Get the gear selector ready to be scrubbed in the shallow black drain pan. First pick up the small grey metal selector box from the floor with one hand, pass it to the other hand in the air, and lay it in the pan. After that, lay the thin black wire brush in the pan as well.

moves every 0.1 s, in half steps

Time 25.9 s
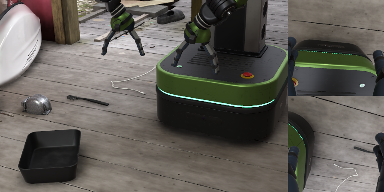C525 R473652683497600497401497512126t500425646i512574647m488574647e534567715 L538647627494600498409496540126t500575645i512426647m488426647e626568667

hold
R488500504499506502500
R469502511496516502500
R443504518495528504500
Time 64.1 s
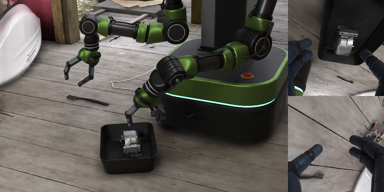C525 R421686699442579482423439483046t500468645i512531647m488530647e524639708 L493692612491594532403499476082t500550645i512451647m488451647e590634644

R476540608541454481500 L585488405500474500500
R480538609538454477500 L582490410500476500500
R486534607537456472500 L576490416500480500500
R490532608533456467500 L566490426498484499500
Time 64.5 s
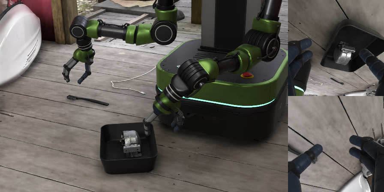C525 R417694720458590487428459445046t500468645i512531647m488530647e513639708 L509690594485594531408499460082t500550645i512451647m488451647e597636643

R493528607530458460500 L554492438498488499500
R498524603527460458500 L537494457498492499500
R500520595523464457500 L520496477
R505516581518470461500
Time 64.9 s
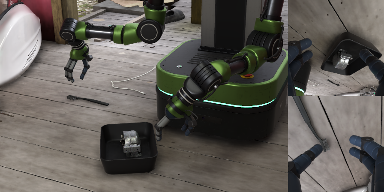C525 R417700738484599495437486423046t500468645i512531647m488530647e500638711 L516689585484594529411499455082t500550645i512451647m488451647e599636641

R504510567513476468500
R506506547510484478500
R503502525
hold
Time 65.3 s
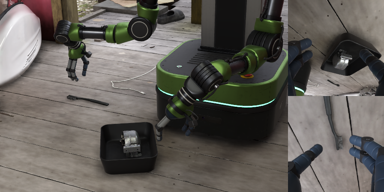C525 R419701748500600500445499416046t500468645i512531647m488530647e493636713 L517688585484594529411499455082t500550645i512451647m488451647e599636641

hold
hold
R490516505t500503500i500497500m500498500
R477536509t500505499i500496499m500496499
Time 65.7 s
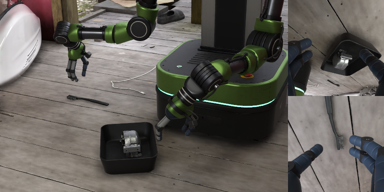C525 R418703748500600500446500416044t500469645i512530647m488530647e492636714 L517688585484594529411499455082t500550645i512451647m488451647e599636641

R464558515500498500500t500502500i500497500m500498500
R456568517t500505499i500496499m500495499
R456572517t500500501i500500501m500500501
R463568514500498500500m500501500
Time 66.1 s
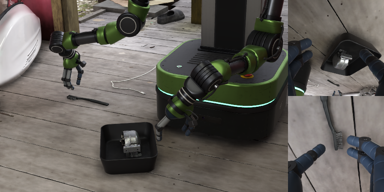C525 R410715751501600500446500416038t500472645i512527646m488527647e482632716 L516688585484594529411499455082t500550645i512451647m488451647e599636641

R472562510
R483556508t500499500m500501500
R491548503
R496540502
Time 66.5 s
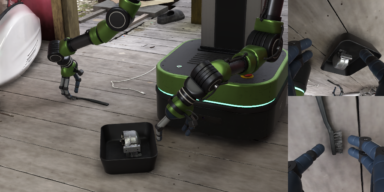C525 R407724753501600500447501415040t500471646i512528647m488528647e471627719 L516688585484594529411499455082t500550645i512451647m488451647e599636641

R497530501
R500522500
R500516500
R500510500
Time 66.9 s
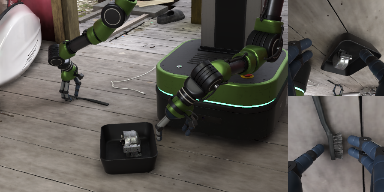C525 R407729753501600500447500415040t500471646i512528647m488528647e466624720 L517688585484594529411499455082t500550645i512451647m488451647e599636641

R500508500
hold
Ri500501500
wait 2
Rt500505500i500496500m500496500
hold
